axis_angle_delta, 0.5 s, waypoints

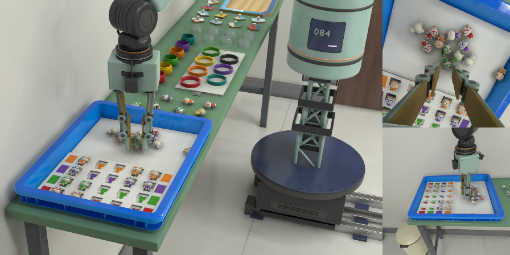R 973 -411 47, 0 0 -100, -24 97 0, 30. Camera 2162 66 847, -83 -23 -51, -28 96 3

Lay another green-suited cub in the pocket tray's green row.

position: 0.0 0.0 -1.1; rotation: -0.49 -0.87 0.06 0.1
